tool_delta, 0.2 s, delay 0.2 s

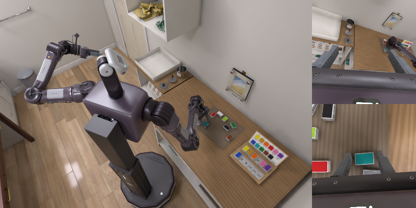R 244 1220 758, 36 85 -39, -74 0 -68, 54. L -464 718 1035, 84 48 24, 44 -36 -82, 110. Base. Camera 1260, -9 78 62, 99 11 0

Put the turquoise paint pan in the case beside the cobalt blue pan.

R495499510500500500486 L500500500500500500500 B500500500
